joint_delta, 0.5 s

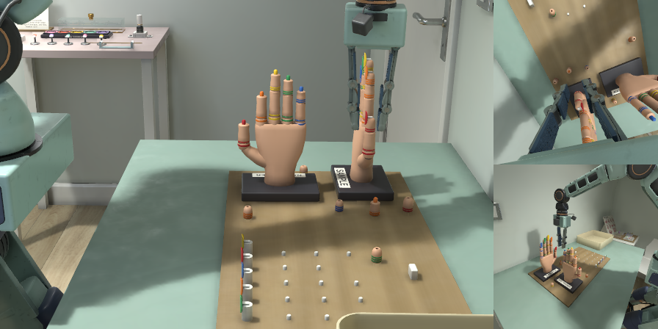R joints -33 44 -14 73 11 64 112, 576 250 183, 0 0 -100, -100 6 0, 29. Torso joints 354. Base. Camera 456 -952 546, -6 93 -35, 100 7 0

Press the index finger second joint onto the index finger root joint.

R512598488489540419580500 B500500500
